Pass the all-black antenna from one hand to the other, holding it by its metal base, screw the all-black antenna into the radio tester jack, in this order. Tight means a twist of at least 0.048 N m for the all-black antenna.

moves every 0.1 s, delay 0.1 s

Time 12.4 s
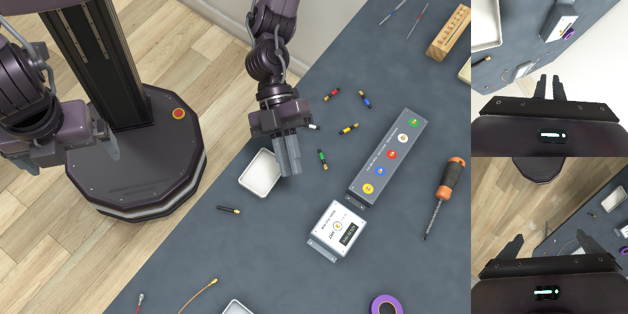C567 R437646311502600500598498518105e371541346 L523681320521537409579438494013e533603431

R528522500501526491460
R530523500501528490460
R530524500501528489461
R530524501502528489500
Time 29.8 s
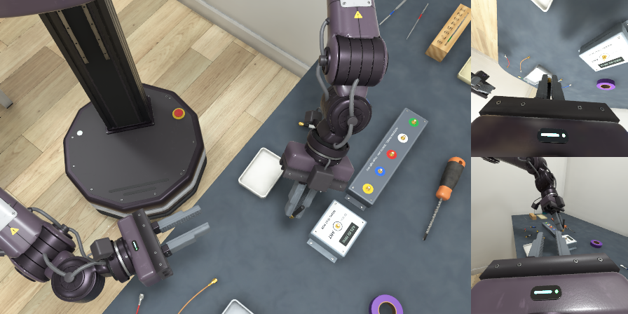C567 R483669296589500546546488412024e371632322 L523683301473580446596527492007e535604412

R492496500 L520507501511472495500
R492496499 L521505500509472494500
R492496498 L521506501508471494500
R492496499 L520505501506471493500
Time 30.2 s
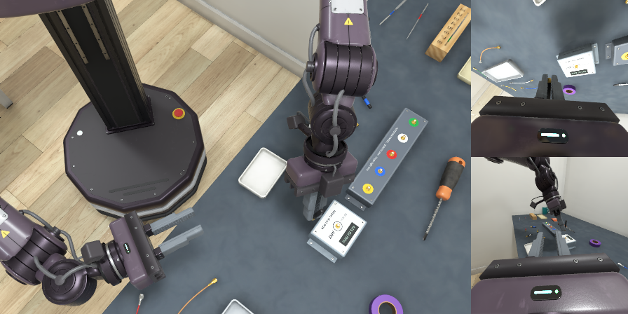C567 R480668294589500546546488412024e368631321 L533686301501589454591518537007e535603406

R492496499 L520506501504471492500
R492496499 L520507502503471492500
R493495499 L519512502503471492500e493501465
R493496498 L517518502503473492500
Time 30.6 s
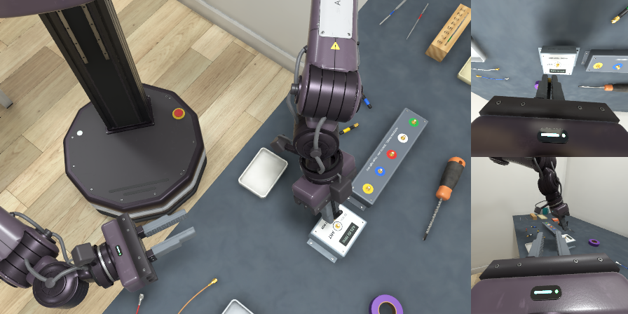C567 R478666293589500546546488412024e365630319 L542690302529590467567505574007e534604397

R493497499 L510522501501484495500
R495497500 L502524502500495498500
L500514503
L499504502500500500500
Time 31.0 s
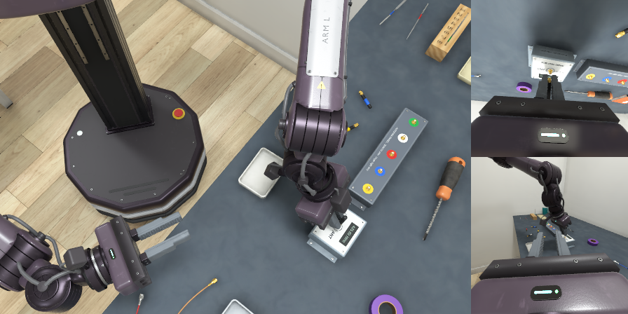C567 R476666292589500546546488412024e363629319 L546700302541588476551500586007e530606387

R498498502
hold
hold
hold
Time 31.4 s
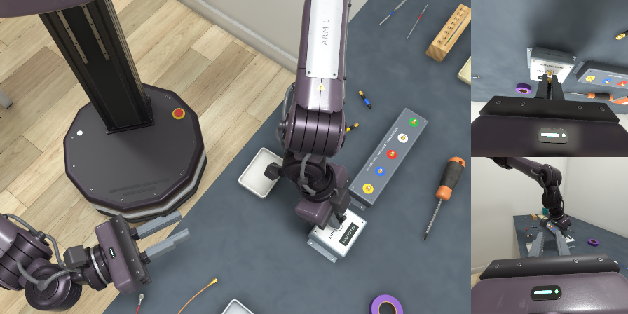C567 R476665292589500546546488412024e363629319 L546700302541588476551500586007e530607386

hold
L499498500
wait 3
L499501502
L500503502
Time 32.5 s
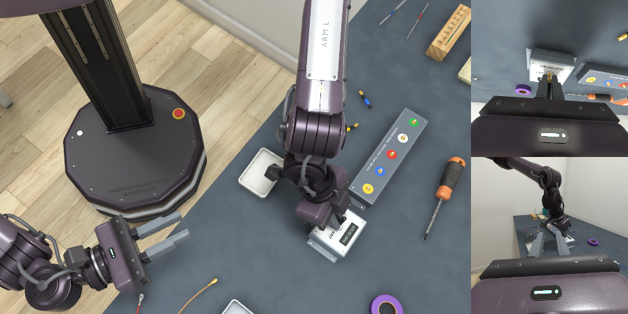C567 R476665292589500546546488412024e363629319 L547701302541588476551500586007e530607386

L498500501
L498500501
L499501501
L499501501
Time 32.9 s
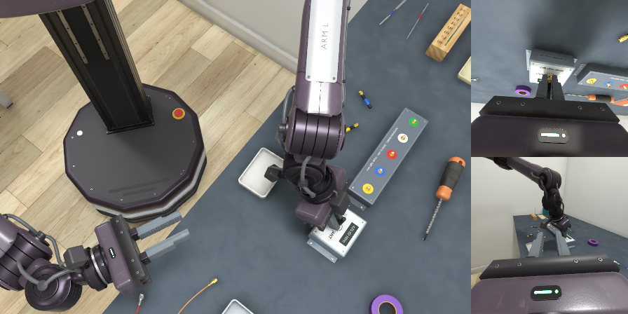C567 R476665292589500546546488412024e363629319 L547702302541588476551500586007e530608386

hold
hold
L499499501500510500500
L499499502500520500500
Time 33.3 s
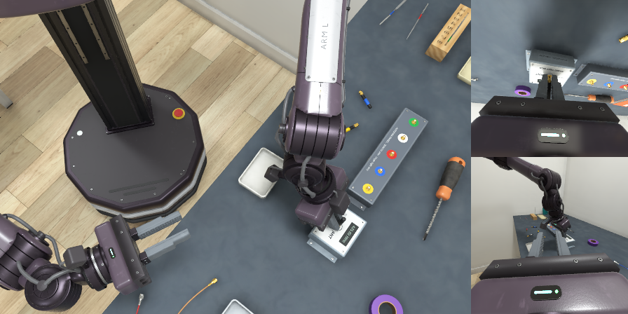C567 R476665292589500546546488412024e363629319 L547703302541588476551500586007e530608386

L500499502500524500500
L500499502500524500500
L500499502500524500500
L500499501500524500500e503495511
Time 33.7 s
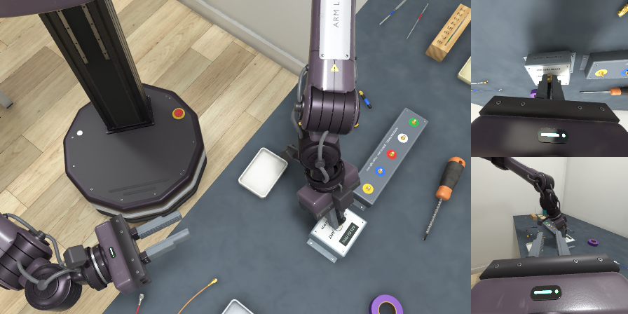C567 R476665293589500546546488412024e363629319 L547703302528588462580501560007e533607395

L500499501500526500500
L500499501500529499500
L500499501500536499500
L501499501501544499500
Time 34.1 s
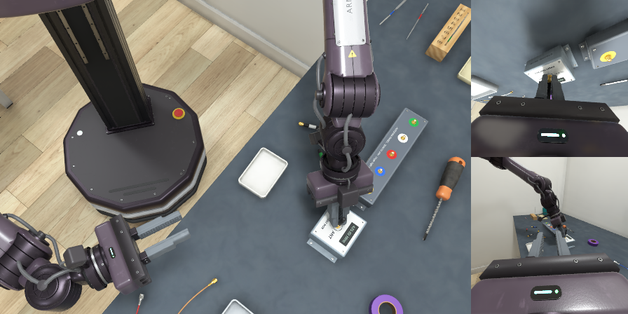C567 R476665293589500546546488412024e363630319 L548703302509588453598501521007e534605401

L501499501500548499500
L501500501500548499500e493499465
L500500500500547499500
L500500500500546498500
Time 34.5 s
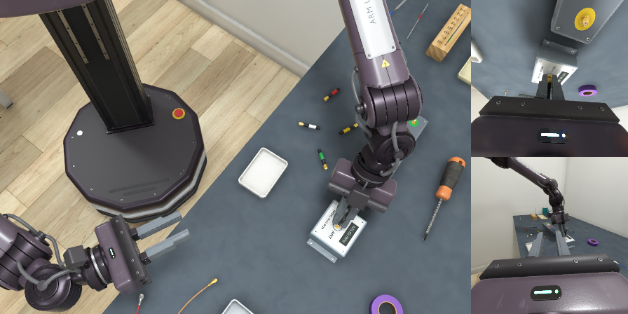C567 R476665292589500546546488412024e363629319 L548703302474588459586502449007e533605394

L500500500500539498500
L500499500500529499500
L499498500499516499500
L499497501499505498500
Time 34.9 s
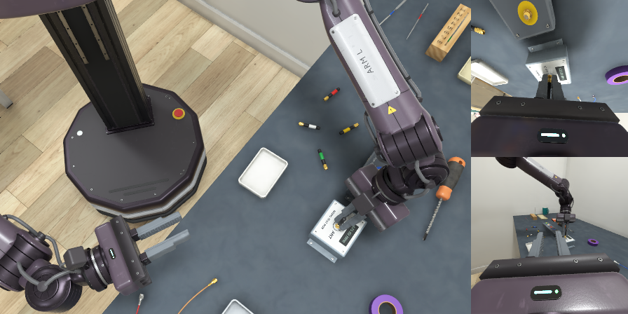C567 R476666292589500546546488412024e363629319 L549703302457588478548502412007e523607372

L499497501
hold
hold
L499497501500500500510
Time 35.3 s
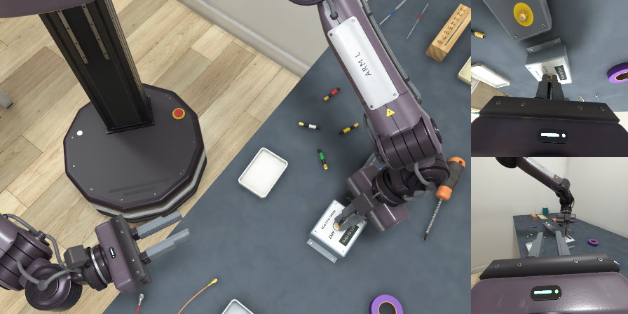C567 R476665292589500546546488412024e363629319 L549703302458588478547501412007e523608371

hold
hold
hold
hold
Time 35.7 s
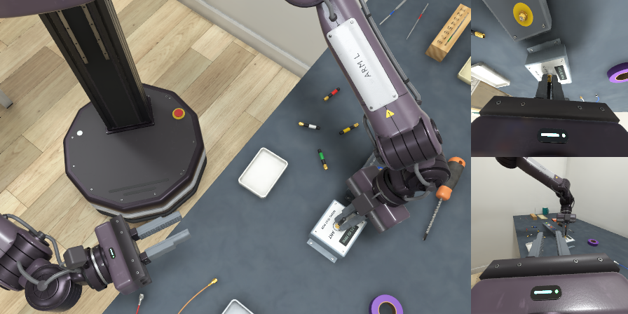C567 R476665292589500546546488412024e363629319 L549703302457588479546501411008e522608371

hold
L498499502500497500500
L498500503500486499500
L497500504501473499500
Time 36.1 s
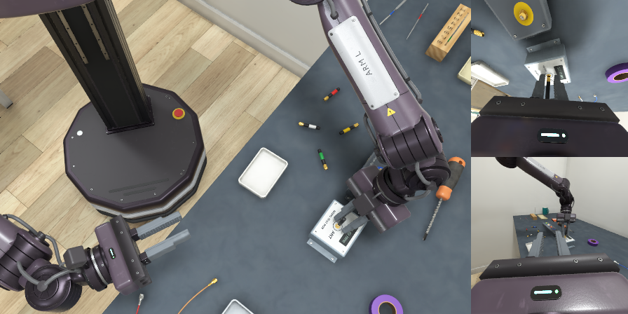C567 R476666292589500546546488412024e363629319 L549703302459588476551501414017e523608371

L497499504501461499500
L497498503501452498500
L497497502502448498500
L496498500502447499500
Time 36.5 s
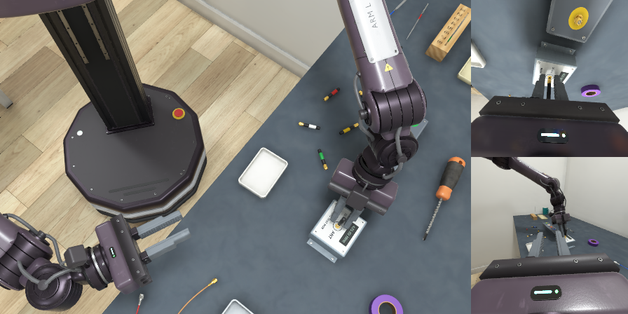C567 R476665293589500546546488412024e363629319 L548703303482589459592500461017e532606393

L496499499502448500500
L497500499502448500500e498503490
L498500500502447501500
L497500500502447501500
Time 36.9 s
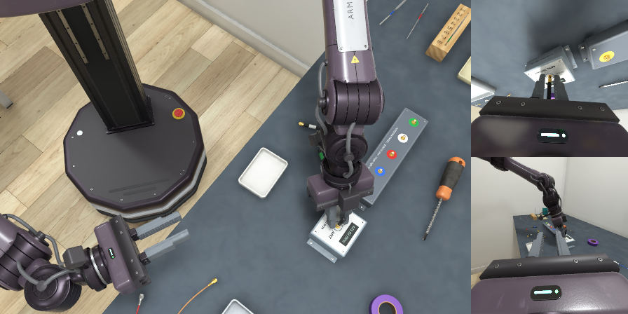C567 R476665292589500546546488412024e363629319 L547703302516591462592500539017e534607399

L497500500502447501500e487507458
L498499499501450501500
L498498499501462501500
L498499501501476501500
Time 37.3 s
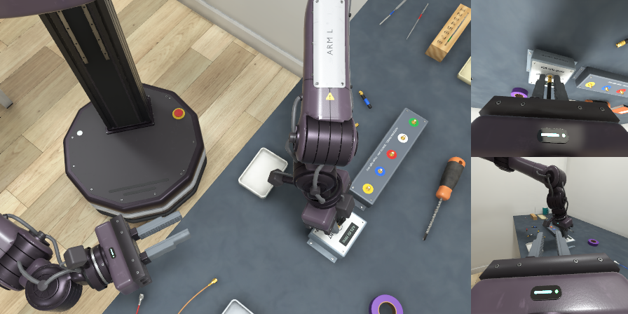C567 R476666292589500546546488412024e363630319 L547703302535592484539501592017e529610384

L499499501500482501500
L499498500500483501500e488513483
L498498499500484500500e486526486
L498499500500484500500e484534488
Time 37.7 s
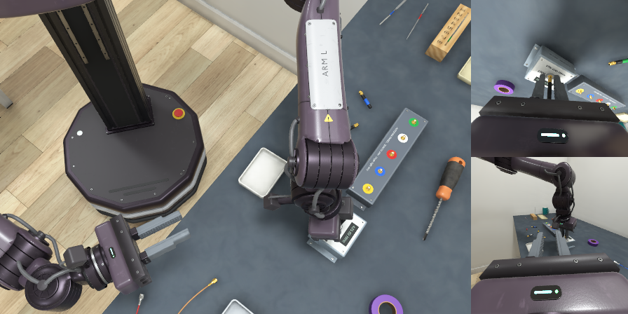C567 R476665293589500546546488412024e363629319 L547703301537593494514501599017e525614376

L499500501500483501500e481535488
L500500501500482501500e477531485
L500500501500482500500e476523482
L499500500500482500500e478515482
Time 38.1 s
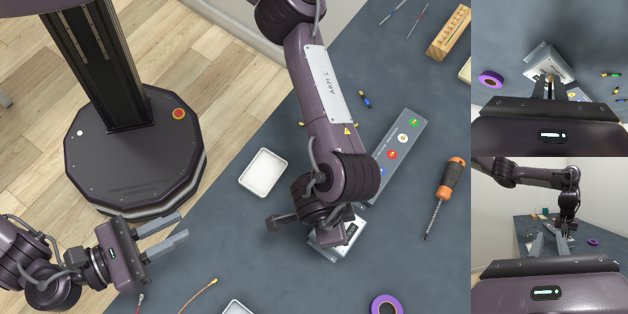C567 R476665292589500546546488412024e363629319 L547703301536593504488501599017e517628372

L498498500499482500500e479512483
L498497501499479501500
L500498500499469501500
L500498499499458501500e482492479
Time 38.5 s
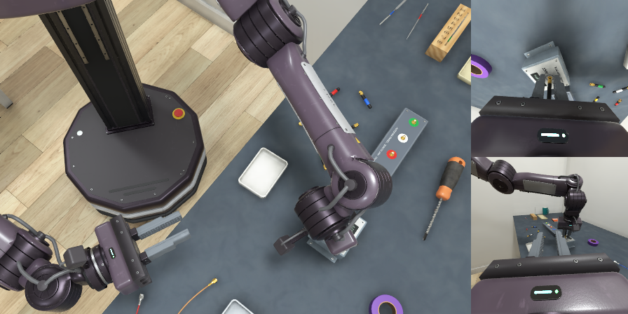C567 R476666292589500546546488412024e363629319 L547703301531594516454500589017e509634365

L499499500499451501500e488490484
L500498501498449500500e493493490
L501497501497449499500e495499495
L502497501497449499500e495498495
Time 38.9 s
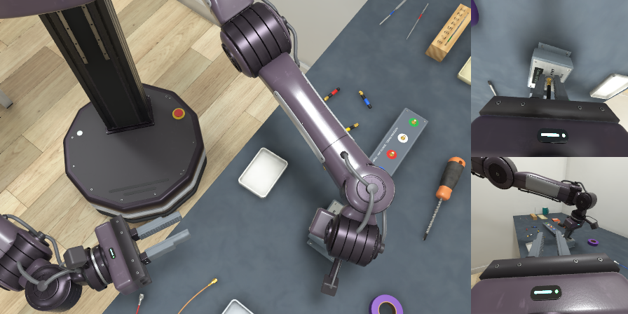C567 R476666292589500546546488412024e363629319 L547704300510595531406499534017e503630358

L503497501497448499500e496490492
L503496502497448498500
L503496504497454497500
L503496504498463497483e503492499
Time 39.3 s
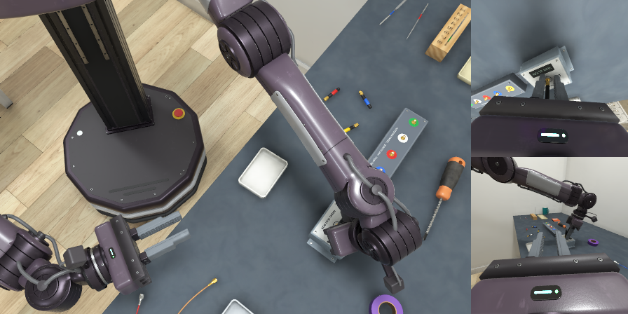C567 R476666292589500546546488412024e363629319 L548705300488595528406499466017e503627356

L500497505499477498500e501493498
hold
L497497504500499499500
hold
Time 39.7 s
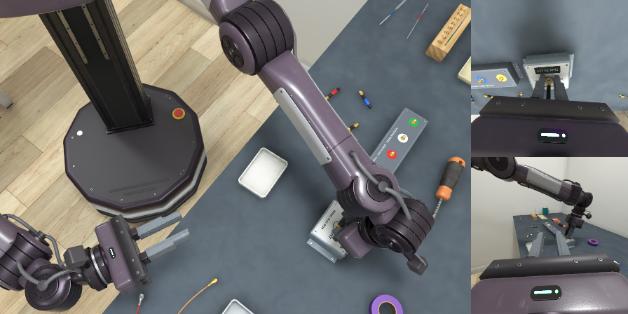C567 R476665292589500546546488412024e363629319 L549704300481596521425499434017e503625355

hold
hold
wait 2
L497497502500513499500
L497497502500528499500e493509499
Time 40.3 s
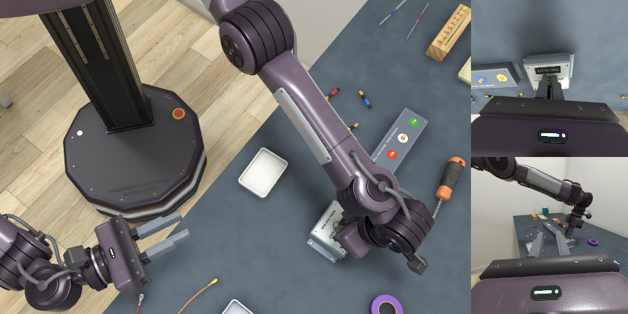C567 R476665292589500546546488412024e363629319 L549704300481596521425500434007e503625355

L496497501499540500500
L495497501499548500500
L495497502499552500500
L495497503499553501500
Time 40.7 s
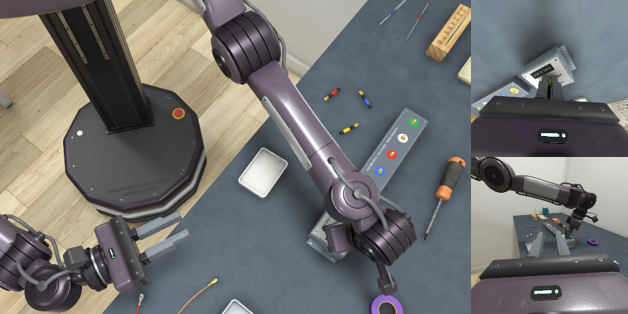C567 R476666292589500546546488412024e363629319 L548704300496596528401501485007e499637359

L496497503499553501500
L496497503500552500500
L497497504500552500500
L497497504500552501500
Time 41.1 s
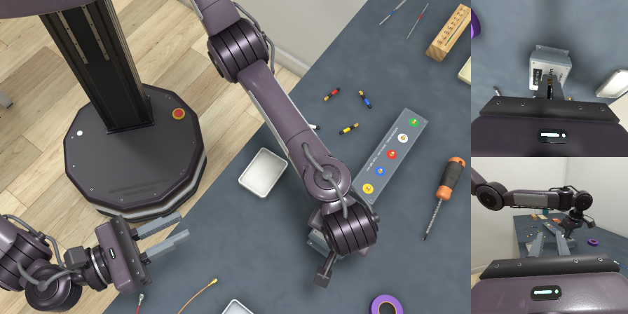C567 R476666292589500546546488412024e363629319 L547704300518596522421501561007e496652370

L498497504500552500500
L499497504500552500500
L500497504501552500500
L500497504501552499500e503503509
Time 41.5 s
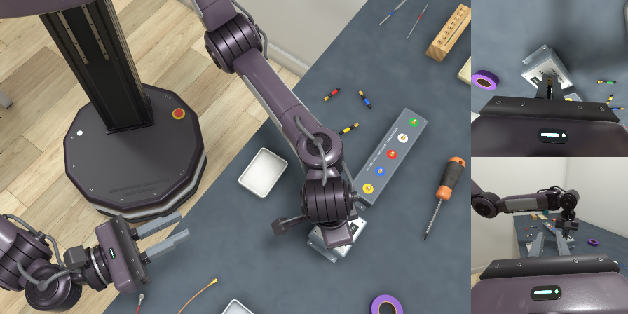C567 R476665292589500546546488412024e363629319 L546704301527596502489501599007e494660381

L501497503500552499500e507499506
L501497503500552500500
L502497502500552499500
L502497502500552499500
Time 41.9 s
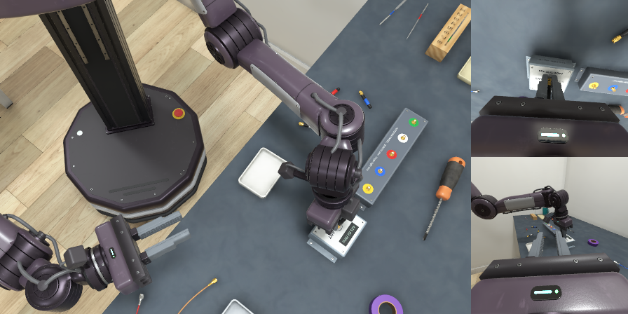C567 R476665292589500546546488412024e363629319 L546704302522596484556501583007e495662384

L502497501500552499500e514486491
L502497501500552499500e506486484
L502497500499551499500e507482479
L502497500499552500500e512477478
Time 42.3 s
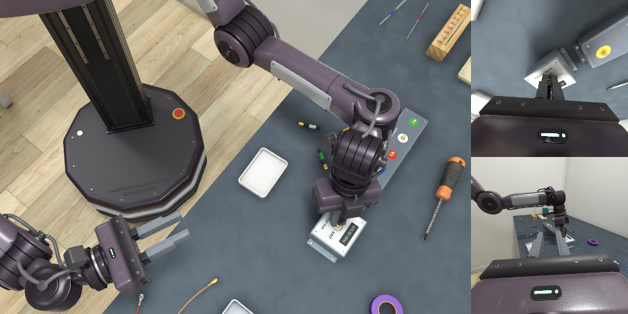C567 R476665292589500546546488412024e363629319 L548704303501596473600501507007e500656380

L501497499499552500500e517471480
L500497498499551499500
L499497498499548499500e525461489
L499497498499544500500
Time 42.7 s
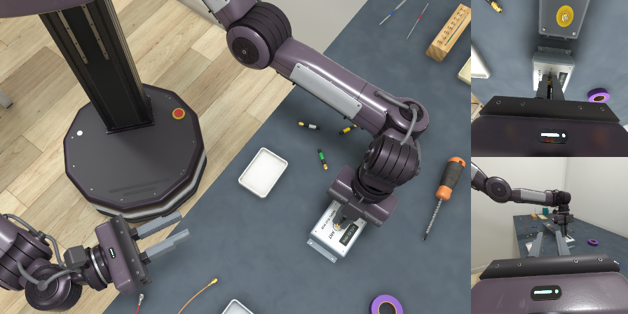C567 R476665292589500546546488412024e363629319 L549704303483596479581501441007e508644372

L498497498499541500500
L498497498499538500500e505473487
L498497499499537500500e496488488
L497497499499537501500e491495488
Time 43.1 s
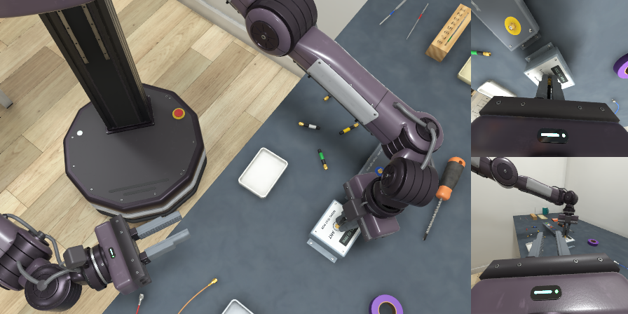C567 R476666292589500546546488412024e363630319 L550704302473596495520501402007e514629367

L497497499500537501500e489496486
L496497499499537500500
L496497499499534500500
L496497500500530500510
